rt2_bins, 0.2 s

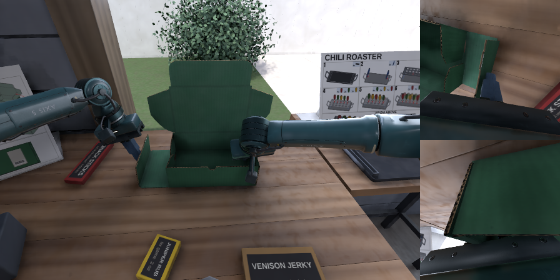R 582 -126 28, 56 -13 -82, -2 98 -17, 24. L 555 210 55, 1 -28 -96, -3 96 -28, 0. Base. Camera 113 0 452, 79 0 -61, 0 -100 0

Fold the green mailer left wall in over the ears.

0 128 128 128 128 128 128 200 128 128 108 142 129 128 255 128 128 128
